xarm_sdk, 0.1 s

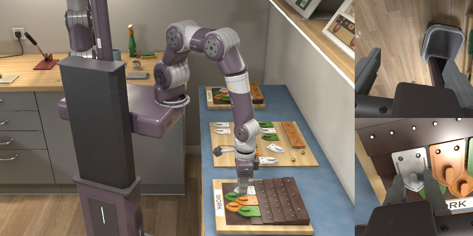R -77 -499 47, 0 1 -100, -94 -35 0, 30. L 364 377 263, 0 0 -100, 0 -100 0, 94. Base. Camera -1066 -698 849, 81 35 -47, 39 -92 -3
right.set_servo_cartesian([-77.4, -499.1, 47.3, -179.9, 0.3, -69.5])
right.set_gripper_position(270)
left.set_servo_cartesian([363.7, 377.2, 263.2, 180.0, -0.1, 0.0])
left.set_gripper_position(850)
base.move(0.0, 0.0, 0.0)

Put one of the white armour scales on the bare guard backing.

right.set_servo_cartesian([-68.8, -494.8, 77.9, -179.9, 0.3, -69.5])
left.set_servo_cartesian([363.7, 377.1, 263.3, 179.9, -0.1, 0.0])
base.move(0.1, 0.0, 0.0)
